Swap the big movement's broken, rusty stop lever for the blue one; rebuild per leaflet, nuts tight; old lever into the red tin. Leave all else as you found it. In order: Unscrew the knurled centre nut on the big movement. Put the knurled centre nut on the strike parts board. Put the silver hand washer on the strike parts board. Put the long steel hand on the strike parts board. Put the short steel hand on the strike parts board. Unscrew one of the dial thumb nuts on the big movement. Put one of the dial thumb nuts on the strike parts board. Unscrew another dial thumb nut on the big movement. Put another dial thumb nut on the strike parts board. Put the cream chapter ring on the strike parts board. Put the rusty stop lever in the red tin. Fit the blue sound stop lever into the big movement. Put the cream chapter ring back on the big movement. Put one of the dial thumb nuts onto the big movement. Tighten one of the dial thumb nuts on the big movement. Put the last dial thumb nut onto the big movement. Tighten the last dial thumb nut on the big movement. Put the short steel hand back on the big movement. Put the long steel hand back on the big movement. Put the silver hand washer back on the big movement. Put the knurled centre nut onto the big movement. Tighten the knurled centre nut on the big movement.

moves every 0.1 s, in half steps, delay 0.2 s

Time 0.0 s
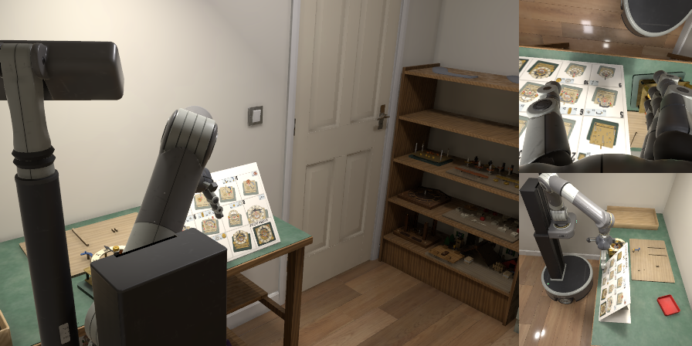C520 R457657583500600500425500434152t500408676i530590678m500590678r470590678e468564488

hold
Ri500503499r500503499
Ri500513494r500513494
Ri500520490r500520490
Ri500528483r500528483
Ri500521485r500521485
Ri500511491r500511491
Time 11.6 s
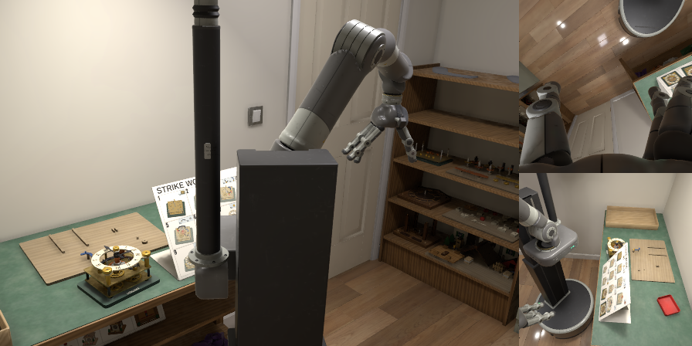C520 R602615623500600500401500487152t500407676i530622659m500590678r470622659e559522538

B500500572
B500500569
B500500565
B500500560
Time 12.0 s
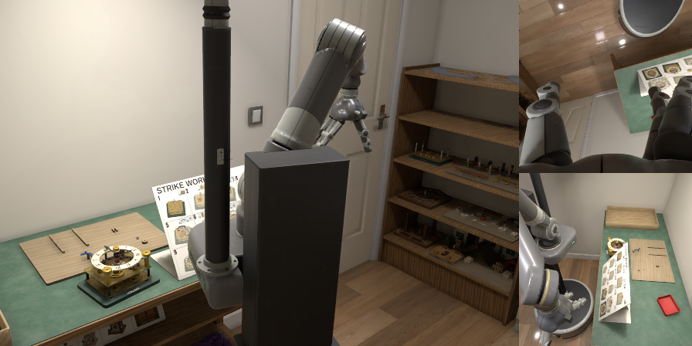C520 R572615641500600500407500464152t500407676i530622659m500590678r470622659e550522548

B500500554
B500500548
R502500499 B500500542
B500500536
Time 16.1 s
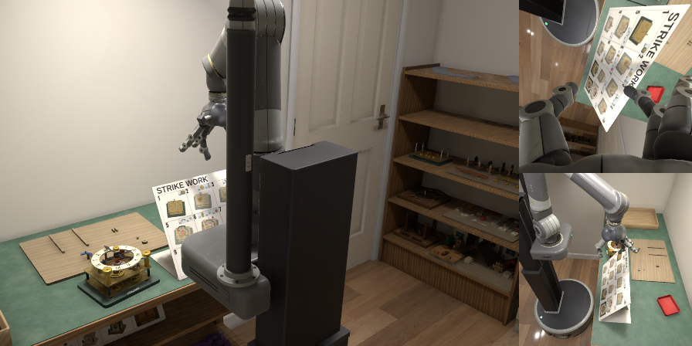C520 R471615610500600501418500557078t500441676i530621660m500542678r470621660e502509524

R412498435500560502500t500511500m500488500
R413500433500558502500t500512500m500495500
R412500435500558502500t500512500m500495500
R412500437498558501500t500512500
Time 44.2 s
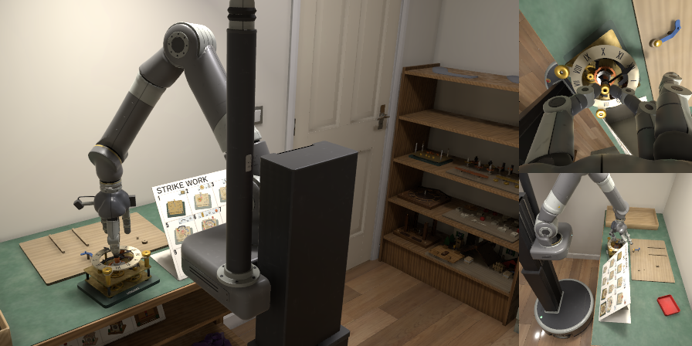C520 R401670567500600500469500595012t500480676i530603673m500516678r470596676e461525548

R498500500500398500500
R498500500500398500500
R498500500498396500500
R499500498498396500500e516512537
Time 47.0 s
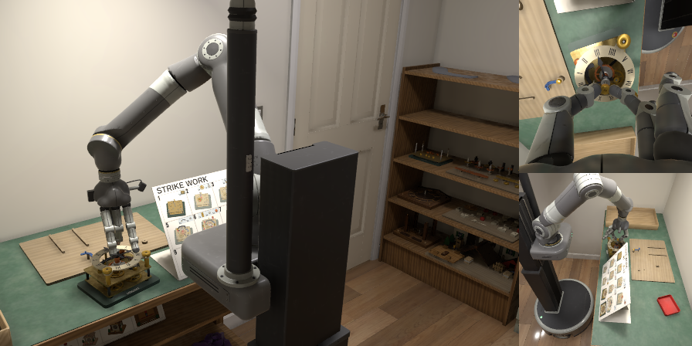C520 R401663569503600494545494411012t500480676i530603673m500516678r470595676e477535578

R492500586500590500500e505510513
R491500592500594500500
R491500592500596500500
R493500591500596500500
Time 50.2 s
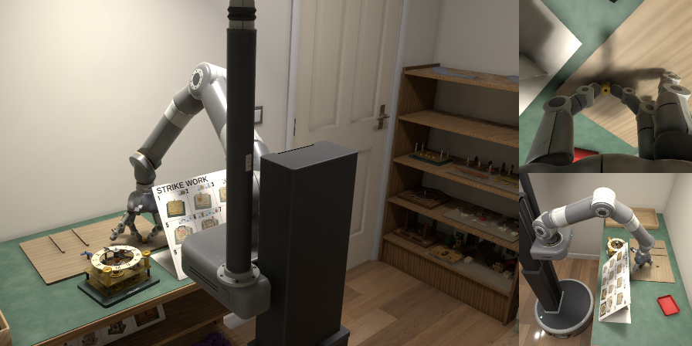C520 R407695628493600500401493510015t500480676i530602674m500518678r470595676e470555592

Ri500511493m500505500r500514493
Rt500497500i500515489r500517491
Ri500511492m500503500r500517490
Ri500508493r500516489
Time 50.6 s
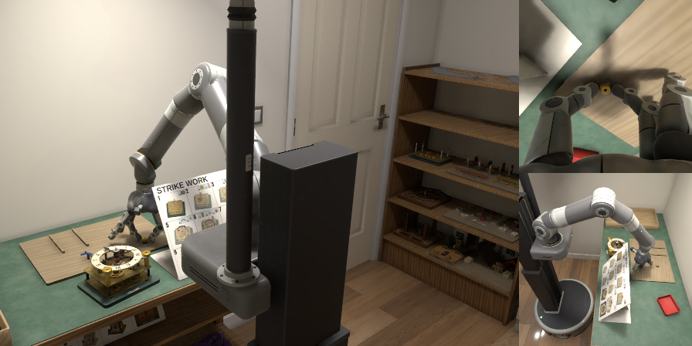C520 R407695628493600500401493510024t500475676i530609670m500522678r470602673e470555592

Ri500508493r500513490
Ri500507494r500509493
hold
Ri500503498r500504496
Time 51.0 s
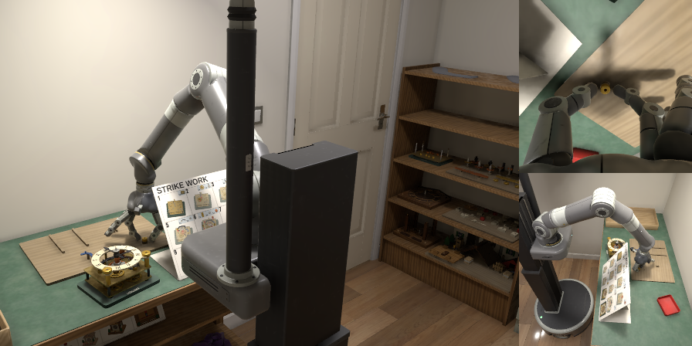C520 R407695628493600500401493510026t500474676i530621660m500524678r470622660e470555592

Rr500502498
R500496500t500498500m500502500r500502498
R500482500r500503497
R500466500
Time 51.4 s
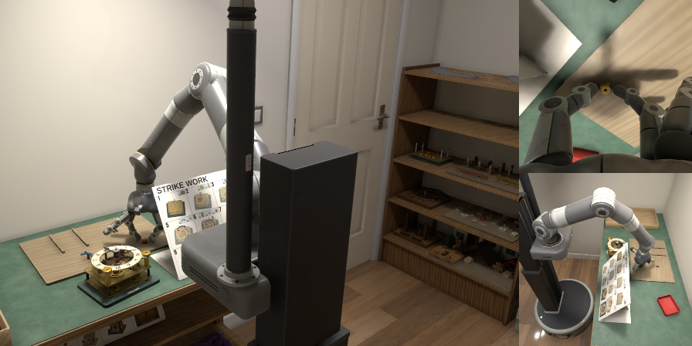C520 R407695628493600500401493510027t500474676i530624657m500524678r470622659e470555592

R500454500
R500448500r500504496
R499438496500498498500
R496426491500494500500
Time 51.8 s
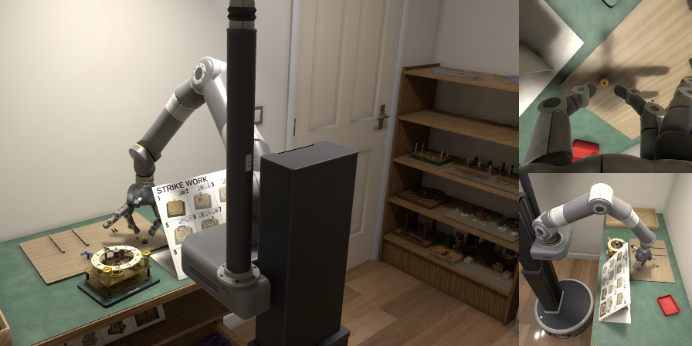C520 R407687628493600501401493510030t500472676i530623658m500525678r470622659e472551590

R490416481500488500500
R484416470498480500500
R472438444498466500500
R465466422500454498500
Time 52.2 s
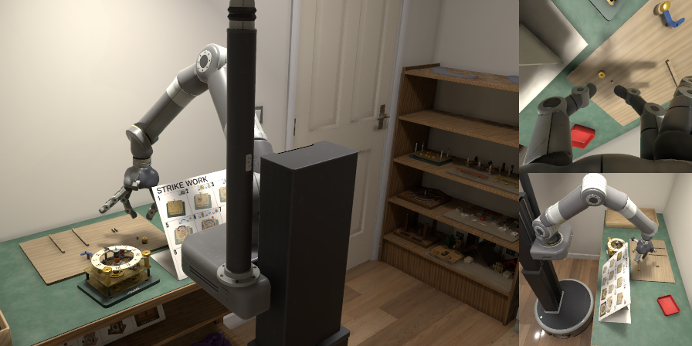C520 R406670625493600501400493503030t500472676i530623658m500526678r470622659e476541583

R466486408500450498500e496488483
R475496404499450498500e497490485
R490500403498454500500
R499502399498460500500
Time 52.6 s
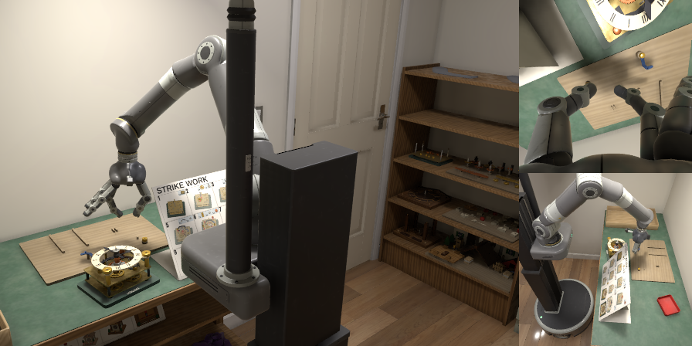C520 R399663607494600499405494469030t500472676i530623658m500526678r470622659e476536578

R505500399500464500500
R508500401500466500500
R511500408498468500500
R511502418498472500500
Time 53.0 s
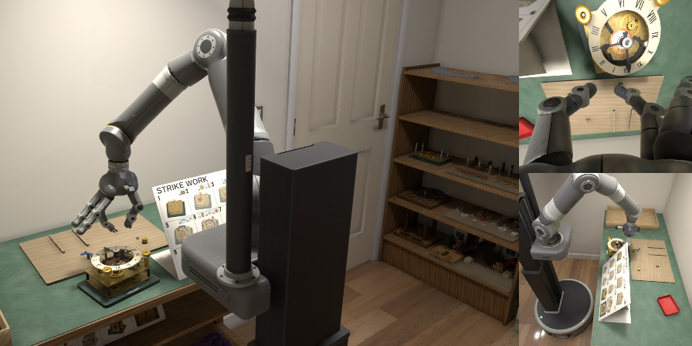C520 R399663585495600497419494442030t500472676i530623658m500526678r470622659e476531572

R507506434498478500500
R505510450498484500500
R502506474498492500500
R502502492
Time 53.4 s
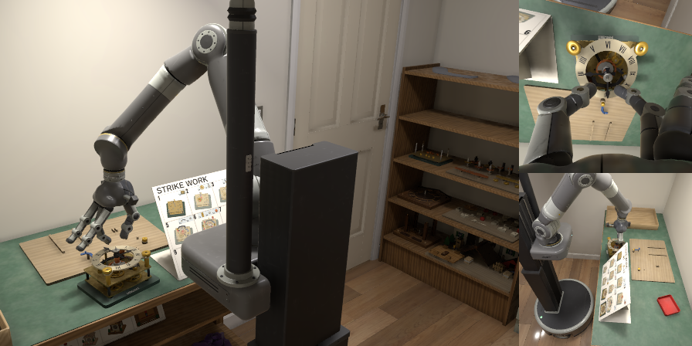C520 R401664568496600496432494427030t500472676i530623658m500526678r470622659e476528567

R500500500500500500500
hold
R500502500
R501516502500496500500
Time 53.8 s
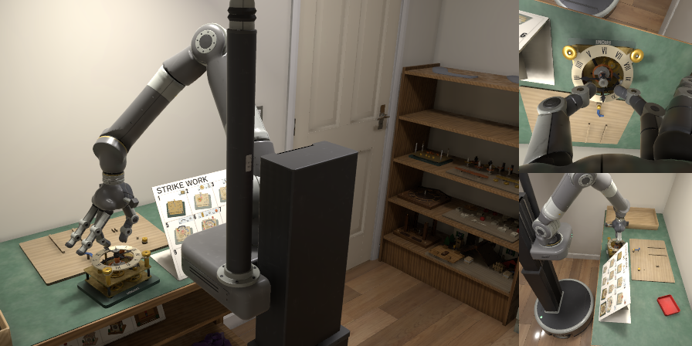C520 R401665566496600496434494425030t500472676i530623658m500526678r470622659e475527566

R501532504500492500500
R500536502
R498532500
R500518500
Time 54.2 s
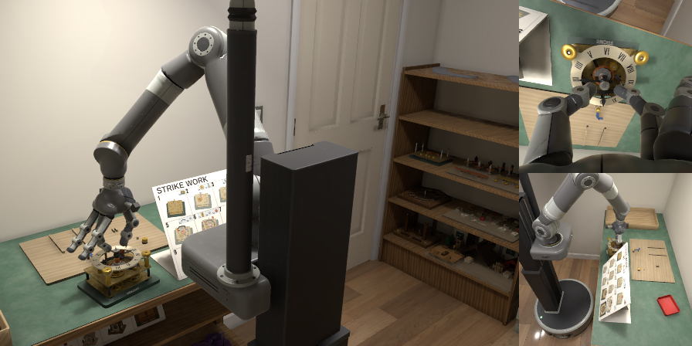C520 R401670567496600495437494423030t500472676i530623658m500526678r470622659e473529568

hold
hold
hold
R500500498t500504500m500497500r500503498
Rt500505500m500496500
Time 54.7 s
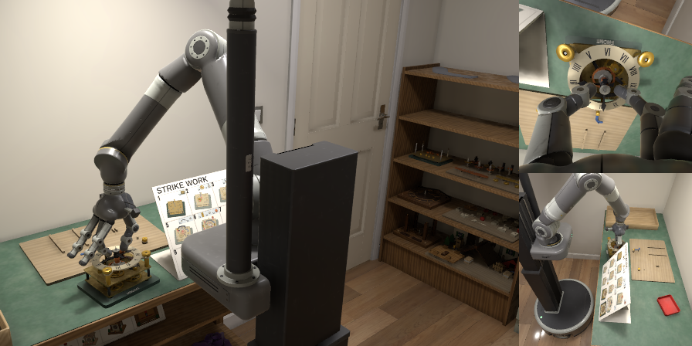C520 R401673567496600495437494423030t500472676i530623658m500526678r470622659e471532569

Rt500505500m500496500
Rt500505500m500496500
Rt500505500m500496500
Rt500502500m500496500
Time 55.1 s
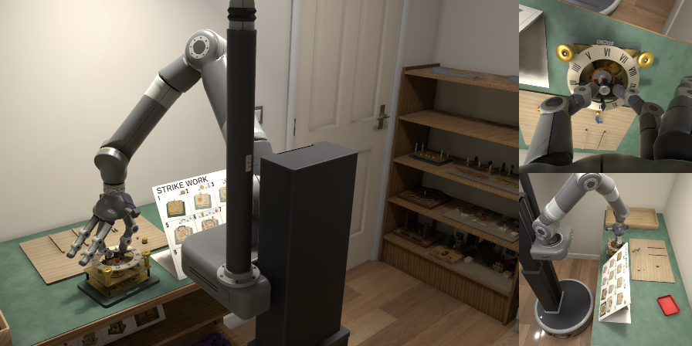C520 R401673566496600495437494423023t500476676i530623658m500522678r470624657e471531569

Rt500499500m500496500
Rt500502499m500499500
R500500500t500505498i500500499m500496498r500498502
Rt500508498i500496504m500492497r500493506
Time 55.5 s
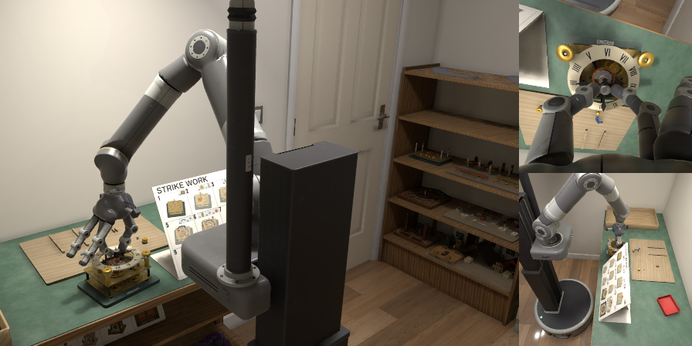C520 R401673566496600495437494423018t500478676i530623658m500519678r470624657e471531569

Ri500492507r500493506
Ri500492506r500492506
Rt500506498i500492506r500492506
Ri500493505r500492506
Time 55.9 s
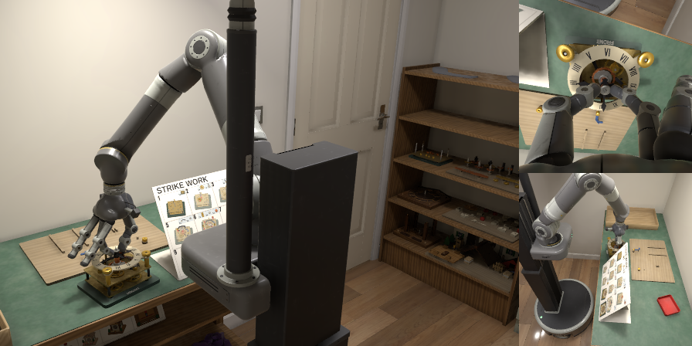C520 R401673567496600495437494423015t500479676i530618663m500518678r470619661e471531569

Ri500493505r500492505
R500498500r500492505
R500490500r500492505
R500478500i500500499r500492505
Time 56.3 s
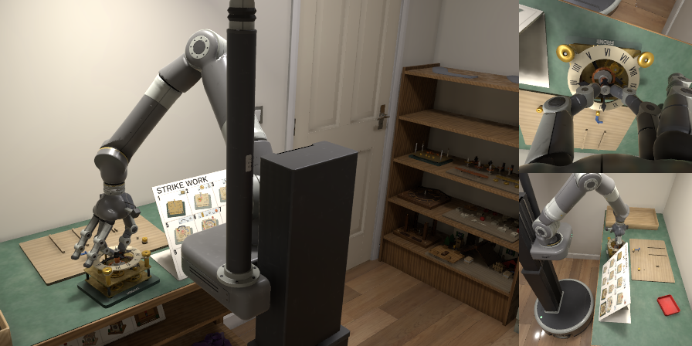C520 R401673567496600495437494423015t500480676i530609669m500518678r470610668e471531569

R500468500i500501499r500492504
R499466504i500499500r500495502
R497470524500506500500i500495503r500497501
R495476546498516500500r500497501
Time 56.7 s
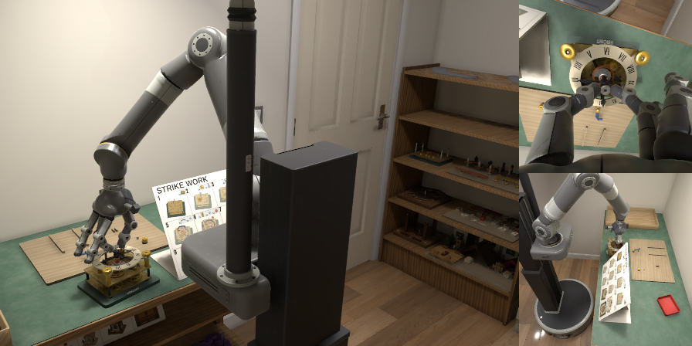C520 R401669566496600495437494423015t500480676i530606671m500518678r470600674e473529568

R492488572498526500500i500495503
R489496590500532500500
R489500600500536500500
R492500607500540500500e500526535
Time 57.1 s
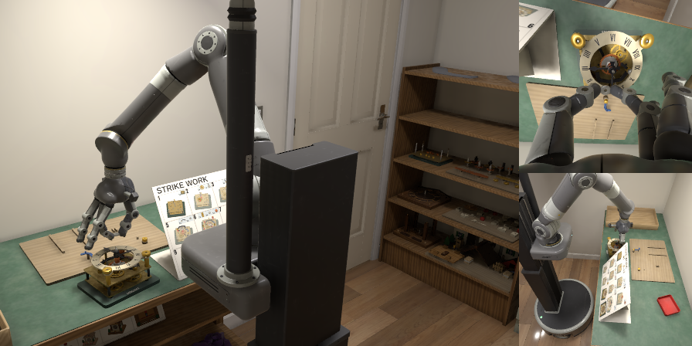C520 R400663576495600496428494431015t500480676i530602674m500518678r470596676e476529569

R498500608500542500500e500526535
R504500608502546500500e500522527
R516500606502552500500
R530506601502556500500
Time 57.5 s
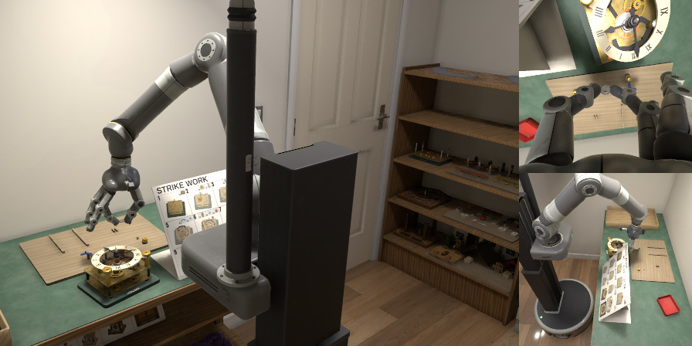C520 R398663599495600496411494455015t500480676i530600674m500518678r470595676e476534576

R535528588502552500500
R533556569500546500500
R523578544502532500500
R513586524502516500500
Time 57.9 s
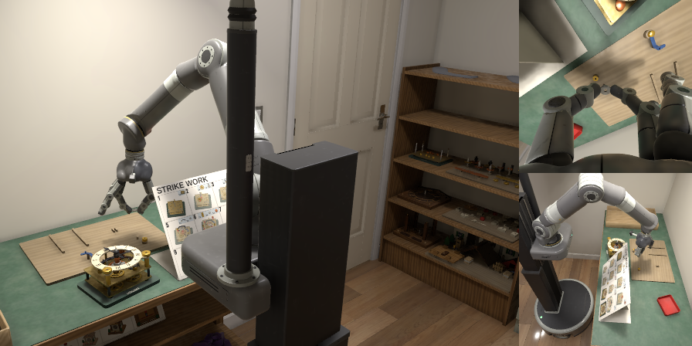C520 R403666621494600499400494495015t500480676i530600674m500518678r470595676e477539581

R504578507
R500562502502500500500
R500534500
hold
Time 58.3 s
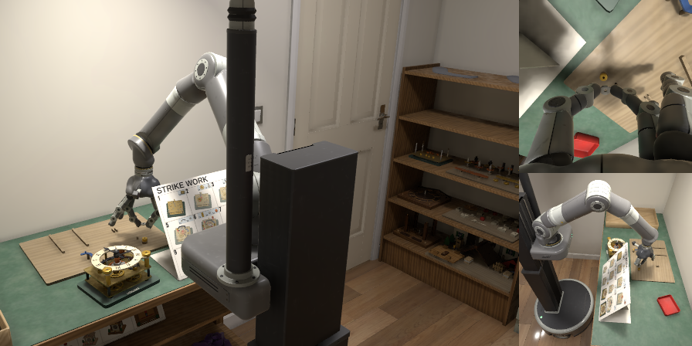C520 R407683628494600500401494511015t500480676i530600674m500518678r470595676e473548588

hold
hold
R501516496
R501530494
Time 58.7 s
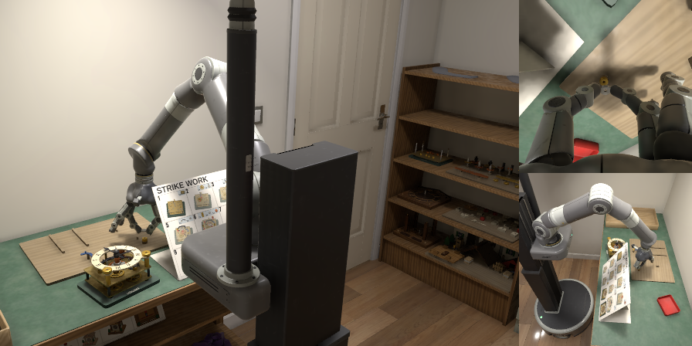C520 R407688628494600500401494510015t500480676i530600674m500518678r470595676e471551589

R501530496
R500524498
R500514498
hold
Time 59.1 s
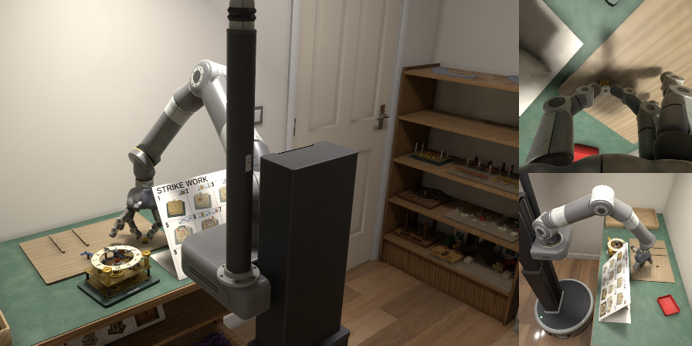C520 R407693628494600500401494510015t500480676i530600674m500518678r470595676e470553590

hold
Rt500504499m500494498
Rt500501499m500498499
Rt500499500m500501500
Rt500498500m500502500
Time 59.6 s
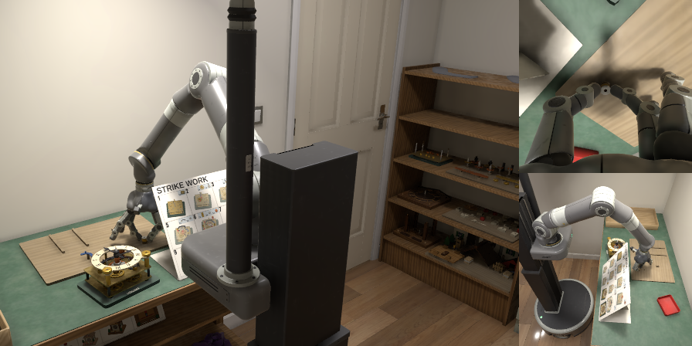C520 R407694627494600501401494510015t500480676i530600674m500518678r470595676e470554591

Rt500497500m500503500
Rt500495500m500504500
Rt500495500i500512493m500504500r500514493
Ri500514491r500520489
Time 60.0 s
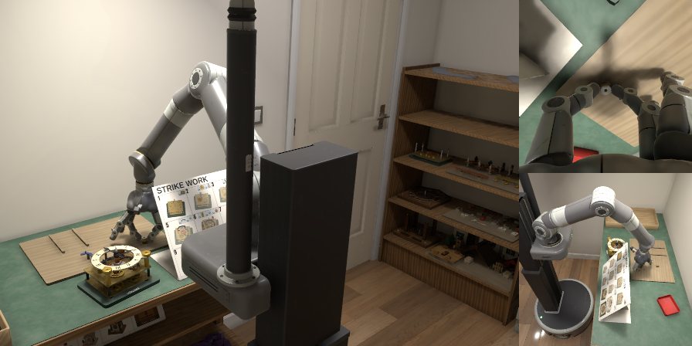C520 R407694627494600501401494510019t500478676i530600674m500521678r470595676e470554591

Ri500512492r500519488
Ri500506496m500501500r500515489
Ri500513489r500511491
Ri500511491
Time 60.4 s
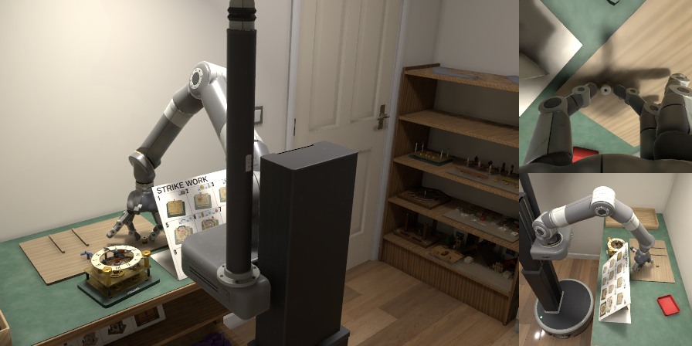C520 R407694627494600501401494510028t500473676i530611668m500524678r470613666e470554591

Ri500508493r500504497
Ri500504497
Rr500501499
R502496500t500501500m500499500
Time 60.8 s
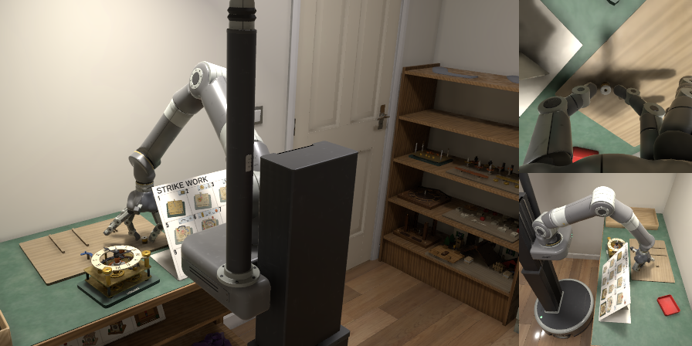C520 R407694627494600501401494510029t500473676i530623659m500525678r470624658e470554591

R502482500
R500466500i500502498r500503497
R498454500
R499448498
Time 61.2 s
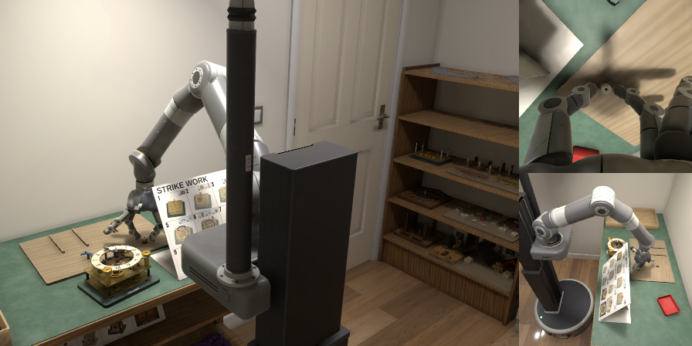C520 R407693627494600501401494510028t500473676i530623659m500524678r470622660e470553590

R499438496500498500500
R498428491500494500500
R490418481500482500500
R481420467498468500500
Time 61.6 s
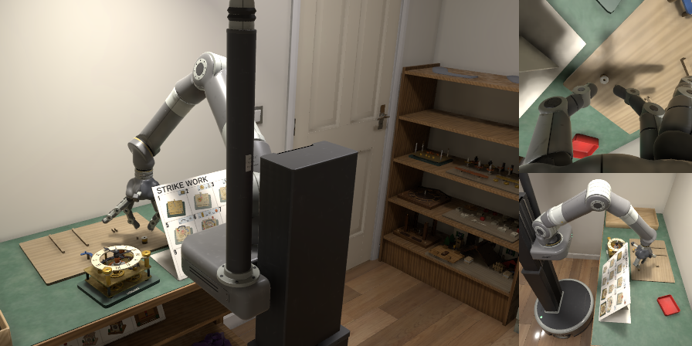C520 R407681627494600501401494510027t500474676i530623659m500524678r470622659e473546586

R470442444498448500500e514476483
R465470422499432498500e505488489
R469488411500430498500
R477498402500432500500
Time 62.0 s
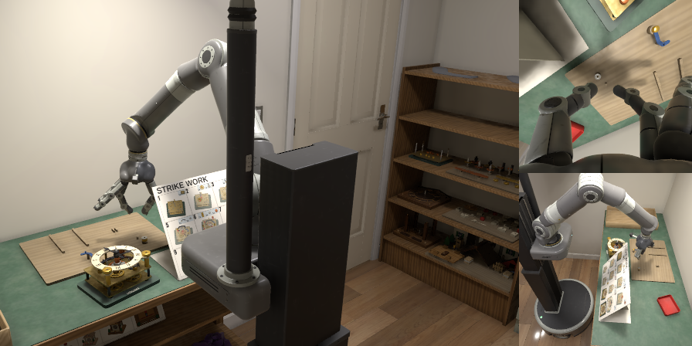C520 R403665619493600499401493485027t500474676i530623659m500524678r470622659e478538581

R488500401498438500500
R498500401498444500500
R505500400498448500500
R510500402500452500500
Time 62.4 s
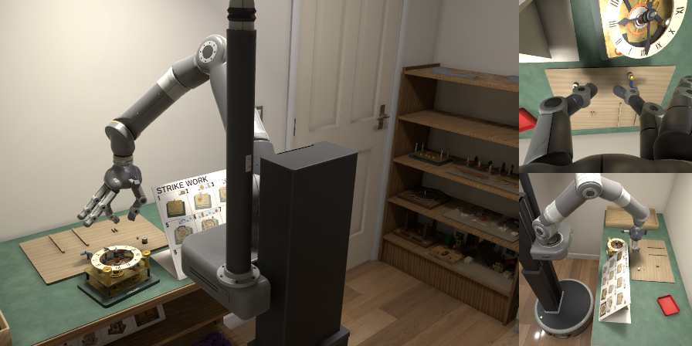C520 R398663598495600496422494437027t500474676i530623659m500524678r470622659e477535577

R511500410500456500500
R510502420498460500500
R507510436498470500500
R505516454498480500500
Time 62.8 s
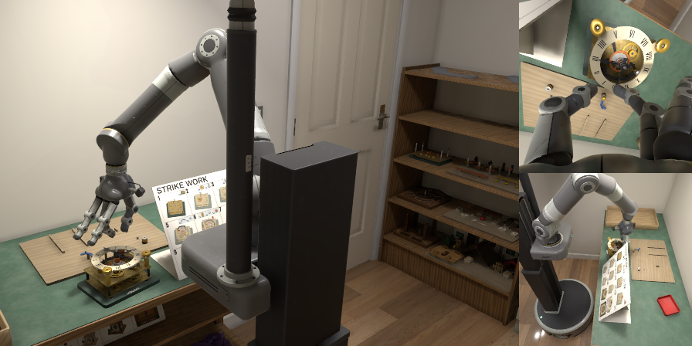C520 R400663577496600495451494413027t500474676i530623659m500524678r470622659e477531572

R503512476498488500500
R501504494
hold
R500500500
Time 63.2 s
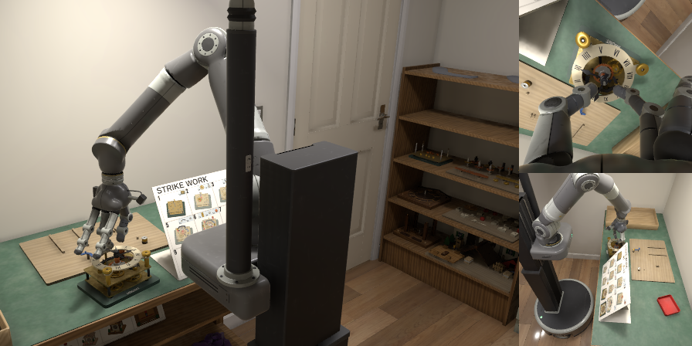C520 R401666566498600494468494406027t500474676i530623659m500524678r470622659e476530571

R500504500
R500518500
R500530500
R500536500
